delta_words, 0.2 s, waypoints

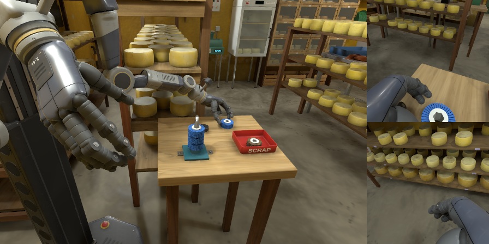R -81 152 271, 63 73 28, 16 23 -96, 96, tips 15 -12 123, 21 106 124, 4 106 125, -13 107 122, -28 104 102. L 198 450 860, 45 77 -45, -71 0 -71, 68, tips 15 -5 124, 24 -90 126, 6 -87 125, -10 -40 66, -22 -39 60. Base. Camera 485, 1 48 88, 100 -2 0

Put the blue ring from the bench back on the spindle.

R right 0 tipaway 0 L right 7 down 12 near 8 tipaway 0 close 7t500496500i500503500m500505500r500500500l501500499 B500500500
